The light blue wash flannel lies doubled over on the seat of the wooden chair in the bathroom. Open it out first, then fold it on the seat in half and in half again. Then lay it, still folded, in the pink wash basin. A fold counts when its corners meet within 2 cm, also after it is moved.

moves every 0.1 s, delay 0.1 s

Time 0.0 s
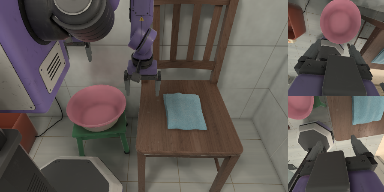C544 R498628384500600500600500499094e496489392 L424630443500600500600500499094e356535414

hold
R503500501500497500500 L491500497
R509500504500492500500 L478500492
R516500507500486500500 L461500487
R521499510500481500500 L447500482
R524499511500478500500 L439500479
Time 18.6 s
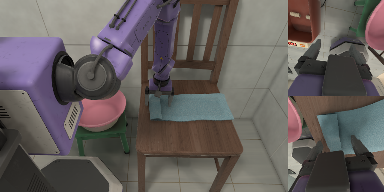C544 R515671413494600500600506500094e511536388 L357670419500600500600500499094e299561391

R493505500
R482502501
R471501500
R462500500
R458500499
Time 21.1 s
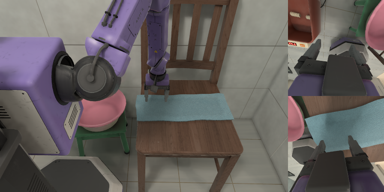C544 R512664412500600500600500500076e503529388 L357670419500600500600500499094e299561391

R505528497500501500500
R502525498
R502520499
R506513499
R511506499
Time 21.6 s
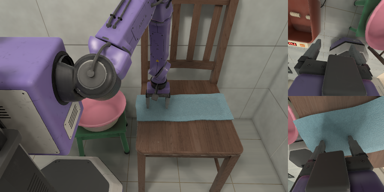C544 R514674411500600500600500499076e506537393 L357670419500600500600500499094e299561391

R516502499
R518502499
R513494500
R506485500
R497476500
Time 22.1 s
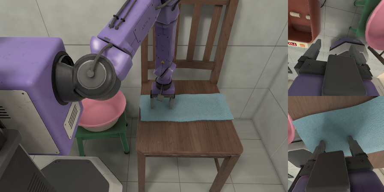C544 R519674411500600500600500499076e510538391 L357670419500600500600500499094e299561391

R490472500
R485475500
R485480501
R489488501
hold
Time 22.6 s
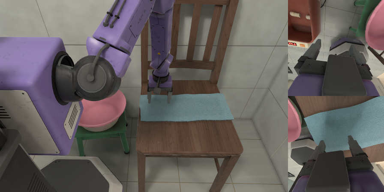C544 R515664411500600500600500499076e505530387 L357670419500600500600500499094e299561391

hold
hold
hold
R489508501
R480517501
R475525502499500500500
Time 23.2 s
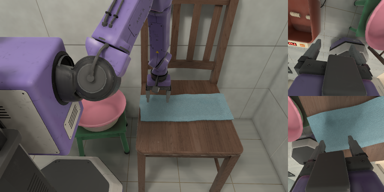C544 R513664411500600500600500499076e504529387 L357670419500600500600500499094e299561391

R479527501
R486525501
R493520500
R497513500
hold
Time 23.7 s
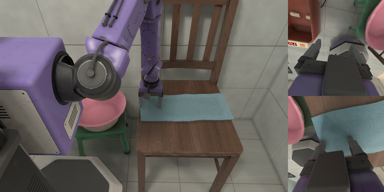C544 R506674412500600499600500499076e500537396 L357670419500600500600500499094e299561391

hold
hold
hold
R501502500500500501490
R501502500500500501490
R502502500500500501490
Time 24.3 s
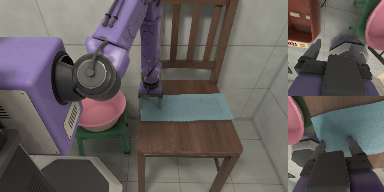C544 R506675412500600500600500499066e500538396 L357670419500600500600500499094e299561391

R503502500500500501490
R503502500500500501490
R503502500500500500490
R502502499500499500490
R503502499500499500490
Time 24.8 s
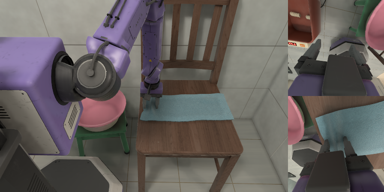C544 R506675412499600500600501499046e502538396 L357670419500600500600500499094e299561391

R502502499500500500490
R502502500500500500490
R501502500500500500490
R501502500499500500490
R500502499499500501491
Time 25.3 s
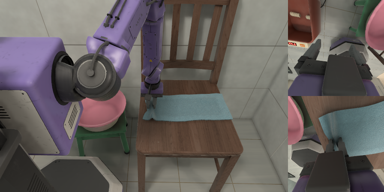C544 R507675412499600500600501499018e502538396 L357670419500600500600500499094e299561391

R500502499500500501491
hold
R500502499500500500500
hold
hold
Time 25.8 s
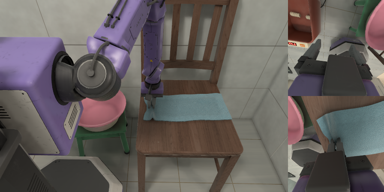C544 R507675412499600500600501499008e502538395 L357670419500600500600500499094e299561391

hold
R500501499
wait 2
R509489499
R519477499
R530465500500500499495
R537459500
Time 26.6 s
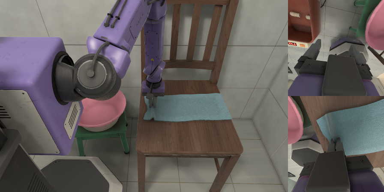C544 R509672412499600500600501499008e503535393 L357670419500600500600500499094e299561391

R543458500
R549459501e521480459
R555465501
R559472502
R561488502
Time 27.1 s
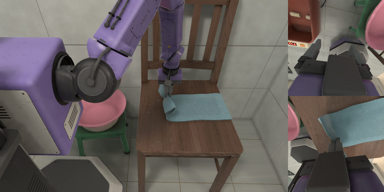C544 R527655412500600500600500499005e511526378 L357670419500600500600500499094e299561391

R561503502
R558518501
R553526501
R545527501
R536524501
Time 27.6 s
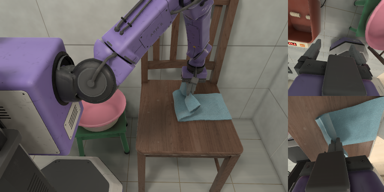C544 R551656413499600499600501499005e523534372 L357670419500600500600500499094e299561391

R523516501
hold
R504503501
hold
hold
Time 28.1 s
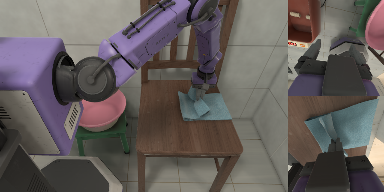C544 R561663414500600500600500499005e529542373 L357670419500600500600500499094e299561391

hold
hold
hold
hold
hold
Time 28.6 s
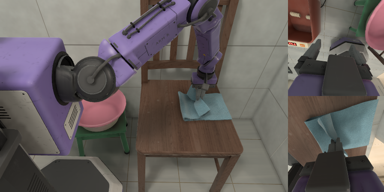C544 R561663414500600500600500499005e529542373 L357670419500600500600500499094e299561391

hold
hold
hold
hold
hold
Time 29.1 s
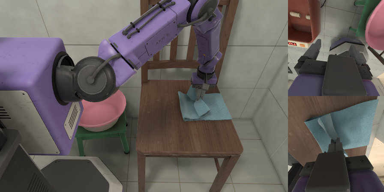C544 R561663414500600500600500499005e529542373 L357670419500600500600500499094e299561391

hold
R508503499
R516507499500499500500
R523510499500498500500
R525511499
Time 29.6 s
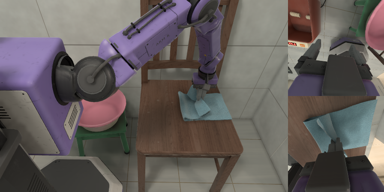C544 R563663414500600500600500499005e530544373 L357670419500600500600500499094e299561391

R523512499
R519512499500499499540
R513509499500499498540
R506506500501499497540
R501504500501500496540
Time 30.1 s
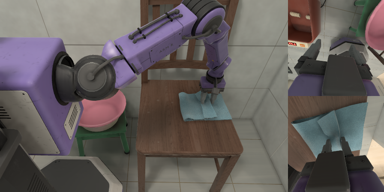C544 R572668413500600499600500501045e534551372 L357670419500600500600500499094e299561391

R498504500501500495538
R498506500500500495500
R499507500
R502506500500500498500
R507504500500500499500
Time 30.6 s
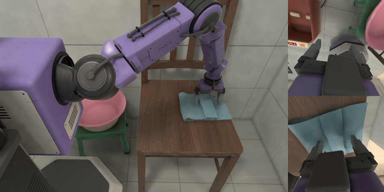C544 R572671413506600500600494502094e532551374 L357670419500600500600500499094e299561391

R518502500
R529501500
R538500500
R543500499
R545500499
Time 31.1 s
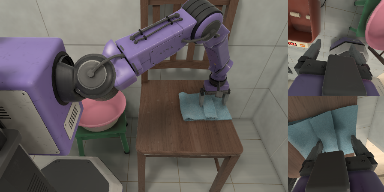C544 R579672414507600500600493502094e535556373 L357670419500600500600500499094e299561391

R545499499
R545496498
R542491498500500500497
R526479498500500503500
R505469500500500506489
